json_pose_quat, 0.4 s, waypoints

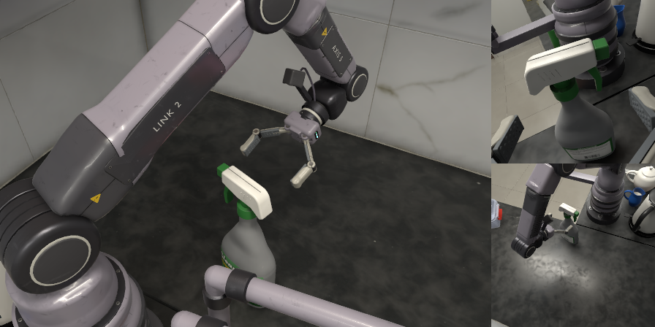R 297 -126 1089, -89 25 -38, 27 96 0, 92. Camera -176 -349 1582, 64 35 -68, 48 -88 0
{"arm": {"position": [0.297, -0.126, 1.089], "rotation": [0.552, -0.112, -0.823, -0.074], "gripper": 0.092}}

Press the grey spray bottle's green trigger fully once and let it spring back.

{"arm": {"position": [0.305, -0.128, 1.153], "rotation": [0.523, -0.111, -0.842, -0.070]}}
